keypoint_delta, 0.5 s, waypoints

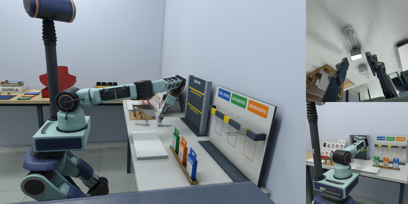R 76 450 1239, -37 93 2, -8 0 -100, 52. Base. Camera 505, 1 26 96, 100 -5 0

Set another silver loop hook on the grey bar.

R499511500500500500500500500 B500500500
